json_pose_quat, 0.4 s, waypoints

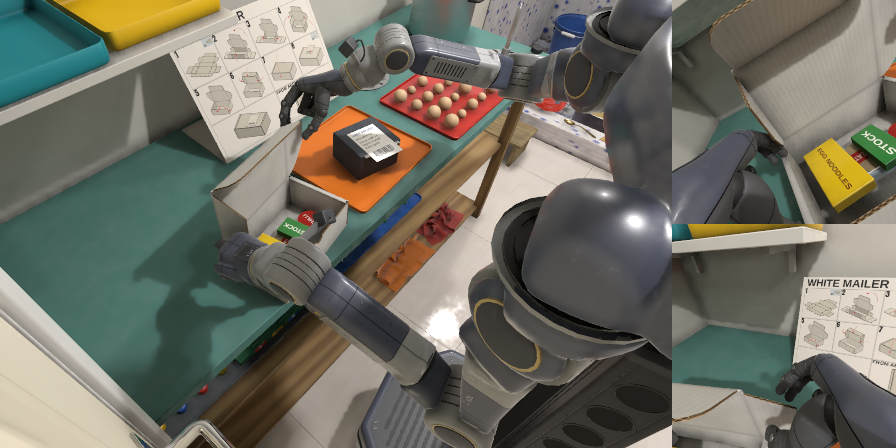R 561 -122 1001, 11 63 -77, 99 -15 1, 36, tips 15 22 124, 23 72 125, 6 72 125, -10 41 66, -21 39 60. L 486 146 898, 17 -18 -97, -98 7 -18, 78, tips 15 -1 124, 24 -95 125, 6 -93 125, -10 -40 65, -21 -40 58. Base. Camera 149 462 1544, 31 -57 -76, -87 -50 2
{"right": {"position": [0.561, -0.122, 1.001], "rotation": [0.217, -0.712, -0.613, -0.264], "gripper": 0.036, "thumb": [0.015, 0.022, 0.124], "index": [0.023, 0.072, 0.125], "middle": [0.006, 0.072, 0.125], "ring": [-0.010, 0.041, 0.066], "little": [-0.021, 0.039, 0.060]}, "left": {"position": [0.486, 0.146, 0.898], "rotation": [0.001, 0.670, -0.732, 0.126], "gripper": 0.078, "thumb": [0.015, -0.001, 0.124], "index": [0.024, -0.095, 0.125], "middle": [0.006, -0.093, 0.125], "ring": [-0.010, -0.040, 0.065], "little": [-0.021, -0.040, 0.058]}, "base": [0.000, 0.000, 0.000]}

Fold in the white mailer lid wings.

{"right": {"position": [0.562, -0.122, 1.001], "rotation": [0.218, -0.712, -0.613, -0.264], "gripper": 0.026, "thumb": [0.015, 0.026, 0.124], "index": [0.023, 0.066, 0.125], "middle": [0.006, 0.066, 0.125], "ring": [-0.010, 0.041, 0.065]}, "left": {"position": [0.485, 0.146, 0.891], "rotation": [0.008, 0.671, -0.732, 0.114], "gripper": 0.077, "thumb": [0.015, -0.002, 0.125], "index": [0.024, -0.093, 0.125]}}
